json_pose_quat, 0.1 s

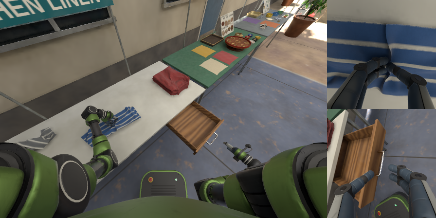R 340 -465 821, 68 8 -73, -44 -76 -48, 32, tips 0 -25 145, 12 23 147, -12 24 146. L 527 430 797, -3 3 -100, 62 -79 -4, 0, tips 0 18 142, 12 6 143, -12 7 143. Base. Head 0 55. Camera 105 0 1620, 57 0 -82, 0 -100 0
{"right": {"position": [0.340, -0.465, 0.821], "rotation": [0.160, -0.878, 0.308, -0.329], "gripper": 0.032, "thumb": [0.000, -0.025, 0.145], "index": [0.012, 0.023, 0.147], "middle": [-0.012, 0.024, 0.146]}, "left": {"position": [0.527, 0.430, 0.797], "rotation": [0.020, -0.945, -0.326, 0.007], "gripper": 0.000, "thumb": [0.000, 0.018, 0.142], "index": [0.012, 0.006, 0.143], "middle": [-0.012, 0.007, 0.143]}, "base": [0.000, 0.000, 0.000], "head": [0.000, 0.960]}

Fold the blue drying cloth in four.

{"right": {"index": [0.012, 0.024, 0.147], "middle": [-0.012, 0.023, 0.147]}, "left": {"position": [0.527, 0.431, 0.809], "thumb": [0.000, -0.007, 0.130], "index": [0.012, 0.024, 0.132], "middle": [-0.012, 0.023, 0.132]}, "head": [-0.001, 0.957]}
